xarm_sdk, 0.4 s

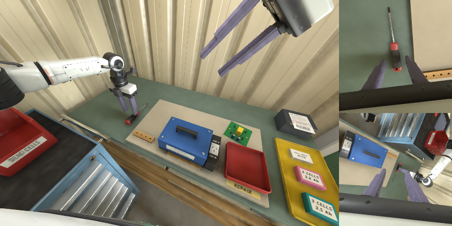R 439 -58 394, 0 60 -80, 0 80 60, 55. L 563 285 69, 0 0 -100, -29 -96 1, 55. Base. Head 8 45. Camera 150 11 498, 70 10 -71, 14 -99 0
right.set_servo_cartesian([439.1, -58.0, 393.8, 143.3, -0.2, 179.9])
right.set_gripper_position(365)
left.set_servo_cartesian([562.7, 285.1, 69.2, 179.7, 0.1, -17.1])
left.set_gripper_position(367)
base.move(0.0, 0.0, 0.0)
head.move(7.9, 45.1)

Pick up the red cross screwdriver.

right.set_servo_cartesian([439.4, -57.7, 393.5, 143.4, -0.2, 179.9])
left.set_servo_cartesian([563.2, 284.6, 30.6, 180.0, -0.4, -18.0])
base.move(0.1, 0.0, 0.0)
